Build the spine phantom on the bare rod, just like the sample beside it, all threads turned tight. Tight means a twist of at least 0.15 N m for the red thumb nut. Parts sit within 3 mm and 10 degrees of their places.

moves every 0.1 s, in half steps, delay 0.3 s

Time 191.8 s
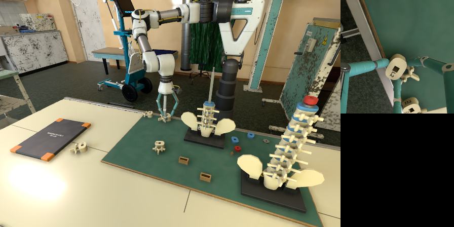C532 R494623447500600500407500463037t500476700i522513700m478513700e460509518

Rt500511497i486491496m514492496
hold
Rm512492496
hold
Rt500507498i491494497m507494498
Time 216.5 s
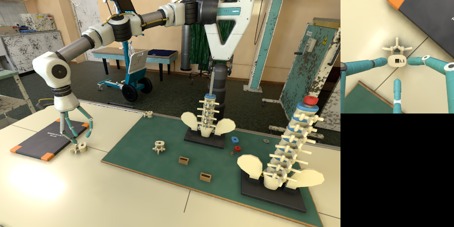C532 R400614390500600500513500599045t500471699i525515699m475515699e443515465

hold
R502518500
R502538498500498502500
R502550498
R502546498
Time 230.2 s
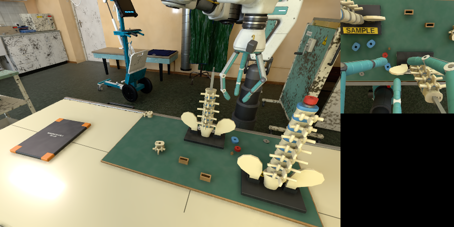C532 R562561376498600501435498576044t500471699i525514699m475514699e514482448

B480564500
B482560500
B483555500
B485548501
B487541501
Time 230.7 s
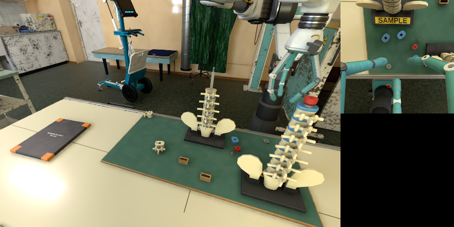C532 R598561374498600501435498576044t500471699i525514699m475514699e549483447

B490534500
B493526500
B495517500
hold
hold
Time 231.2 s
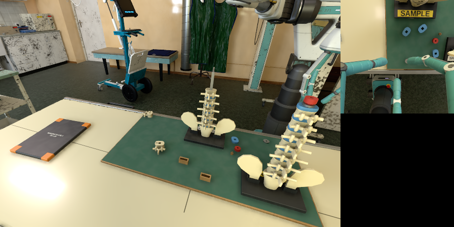C532 R619561373498600501435498576044t500471699i525514699m475514699e570483446

hold
hold
hold
hold
hold
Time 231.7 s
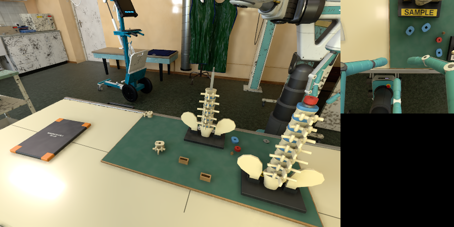C532 R620561373498600501435498576044t500471699i525514699m475514699e571483446

hold
hold
hold
R487516510
R467536520500498500500
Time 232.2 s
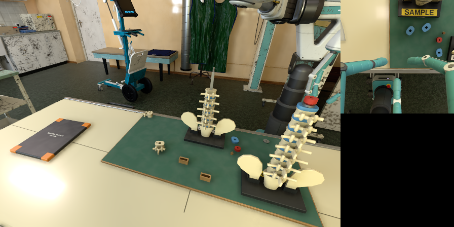C532 R621561373498600501435498576044t500471699i525514699m475514699e572483446

R441566535500492500500
R422588547500484500500
R409604553500474500500
R402610557500466498500
R402610557500458498500
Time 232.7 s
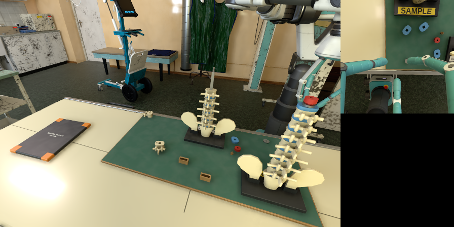C532 R613569377498600501432498573044t500471699i525514699m475514699e567487451

R400610558500454498500e458548579
R402610559500448500500e464544576
R400610556498444500500e471542569
R404608557498440500500
R407604555498438500500
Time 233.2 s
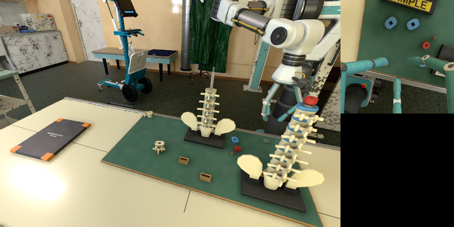C532 R593592388499600501414499551044t500471699i525514699m475514699e558497467

R422586547498446500500
R439566537500456500500
R465538522500472500500
hold
hold
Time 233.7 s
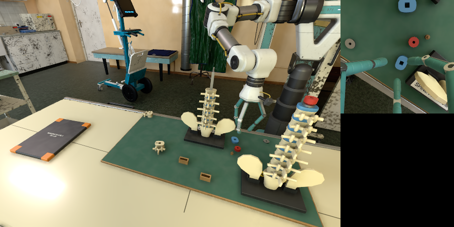C532 R575612398500600500401500515044t500471699i525514699m475514699e554505478

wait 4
R502496500
hold
hold
R502518500m501500500
R504538500t500504500i494497499m506497499
R504550500t500501500i499499500m502499500
R502548500500502500500t500501500i498499500m503499500
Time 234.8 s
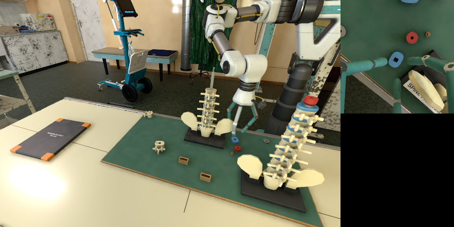C532 R572614399500600500400500509044t500471699i525514699m475514699e554506479

R504542500t500500501i501501501m498501501
R502536502
R502524500
hold
hold
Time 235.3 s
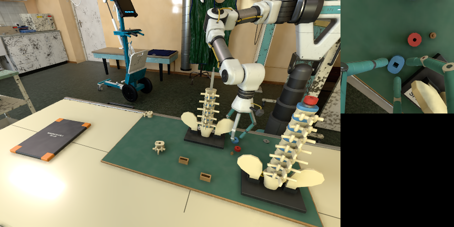C532 R573624399500600500400500510039t500473699i523513699m478513700e555510476

Rt500504500i498498500m503498500
Rt500506500i496497500m505497500
Rt500506500
Rt500506500i496498500m505497500
Rt500503499i497499499m504498499
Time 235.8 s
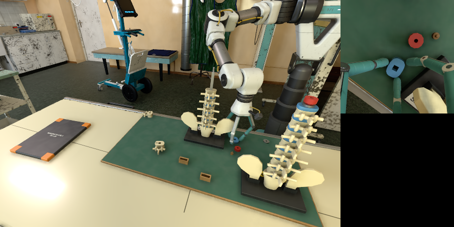C532 R572626399500600500400500510035t500477700i521512700m478512700e555511476

Rt500506498i492495497m509495497
Rt500510496i487491495m515492495
Rt500512496i486490495m517491494
Rm516491495
Rt500511497
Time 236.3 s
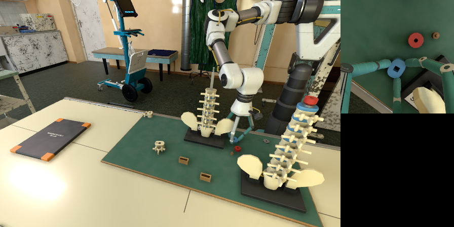C532 R572626399500600501400500510032t500480700i519512699m478512700e555511476

hold
Rm514491495
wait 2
R508478499
R515456494500498500500
R537426478498488500500
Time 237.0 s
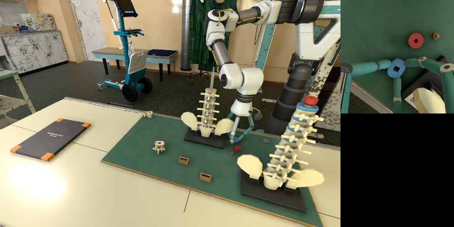C532 R572626399500600500400500510031t500480699i519511699m480512699e555511476

R558406467500476500500e503462478
R563382463500462500500e503450476
R554362468502450500500
R535346480500440500500
R517340492500434500500
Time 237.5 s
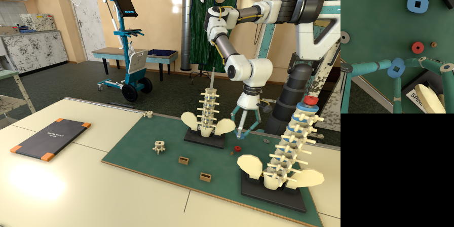C532 R579613395500600500400500499031t500480699i519511699m480512699e555506474

R500338502500432500500
R489338509502430502500
R478338515502430502500e494446534
R472338519502430502500e496444532
R467340524502432500500
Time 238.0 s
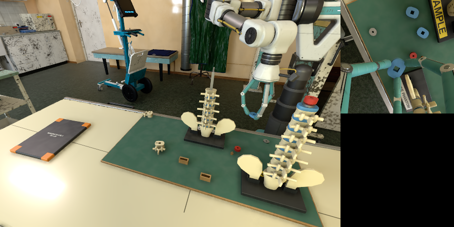C532 R582579393500600499412499452031t500480699i519511699m480512699e554494476

R463344526502432500500
R458348529502434500500
R458354531502436500500
R464378530502448500500
R475406525502460500500
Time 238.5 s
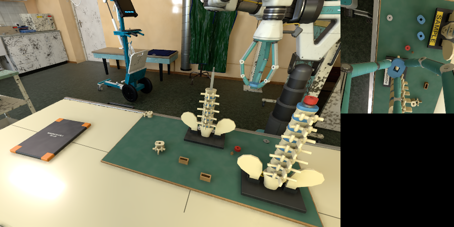C532 R574547397500600500444499417031t500480699i519511699m480512699e554484483

R486442516
Ri485491495m514490496
R500488504500496502500
hold
hold
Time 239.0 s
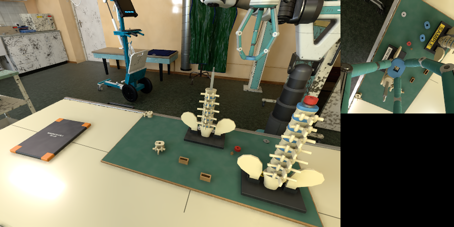C532 R570533401500600500463500407031t500480699i519511699m480512699e554480486

hold
B502497500
B506486500
B512470500
R494502503 B517456500
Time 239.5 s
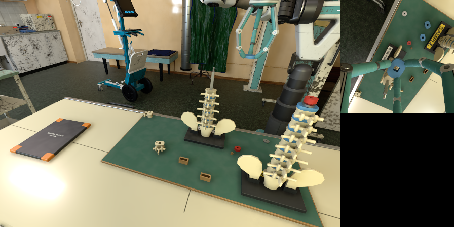C532 R569532401499600500464500407031t500480699i519512699m479512700e553480486

B519449500
B519451500
B516460500
B511476500
hold
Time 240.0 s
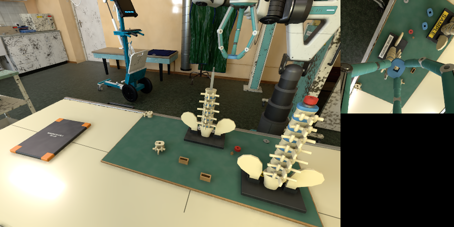C532 R543533401500600500464500407031t500480699i519512699m479512700e531480487

hold
hold
hold
Ri487490495m515491495
hold
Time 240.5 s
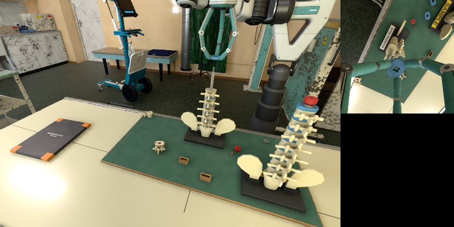C532 R542532400499600500464500407031t500480699i519512699m479512700e526479484

hold
hold
hold
hold
R503484512 B500500500
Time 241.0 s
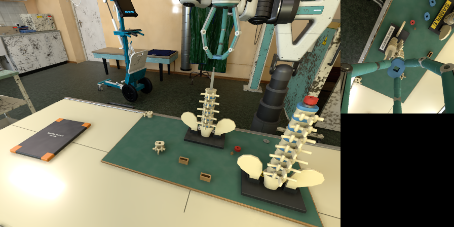C532 R540533400499600500464500407031t500480699i519511699m480512700e525480486

R495476524
R488490531
R486512529
R493528507
R501530488
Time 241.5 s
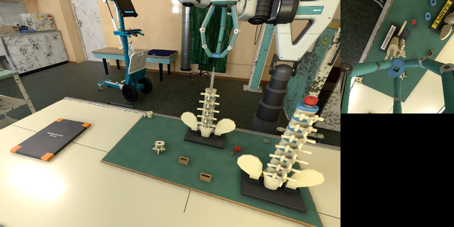C532 R539530403499600500464499407031t500480699i519511699m480512700e524480488

R506520481
hold
R504500497
R504496502500500502500t500510497i486491495m514490495
hold
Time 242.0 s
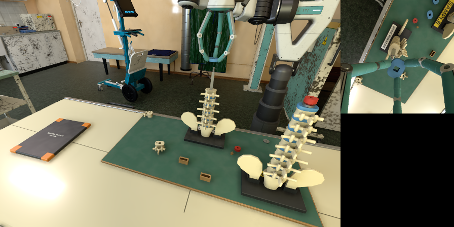C532 R538536402499600500464500407031t500480699i519511699m480512700e524482488

hold
R509510511
R513522522498502502500
R515530526
R512528520
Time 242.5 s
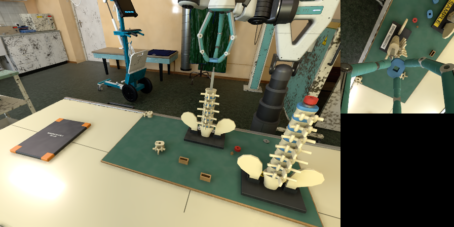C532 R539536402499600500464499407031t500480699i519511699m479511699e524482488

R507528511
R505528505
R504530502
R504530502
R504530500
